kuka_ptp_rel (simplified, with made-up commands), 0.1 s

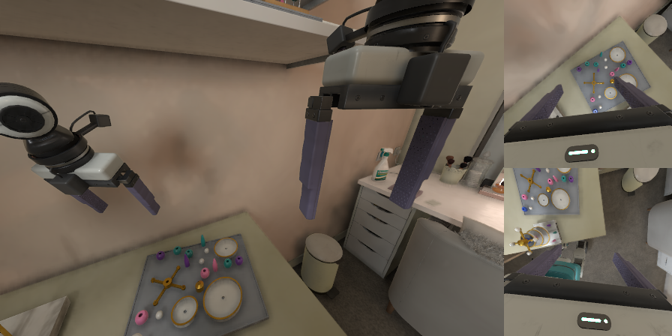R joints 157 38 -115 101 -37 102 -123, 325 -181 474, 0 0 -100, 0 -100 0, 128. L joints 110 51 -88 99 91 -87 36, 549 238 348, 40 -9 -91, -21 -98 0, 128. Torso joints 359. Base. Head -9 23. Camera 161 -14 604, 91 -14 -40, -15 -99 0

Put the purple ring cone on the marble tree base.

R: PTP_REL {A1 0.00, A2 -0.07, A3 0.01, A4 -0.02, A5 0.02, A6 -0.01, A7 0.03}
L: PTP_REL {A1 -0.01, A2 0.05, A3 0.00, A4 0.01, A5 0.01, A6 0.02, A7 -0.04}
SET_base({forward 1.8, left -0.5, turn_left -0.70})
